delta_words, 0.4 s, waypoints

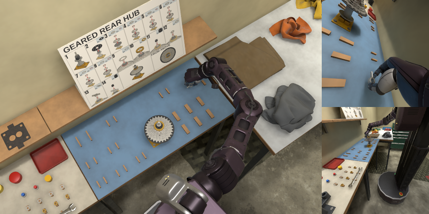R 129 1409 727, 0 100 9, -100 0 -1, 6, tips 13 26 104, 14 51 105, 5 37 54, -8 33 49, -18 33 44. Base. Camera 2256, -1 92 40, 100 1 0

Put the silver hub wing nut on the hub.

R left 41 up 64 near 67 tipnear 1 close 6t501509497i501491497m500501498r500501498l500501499
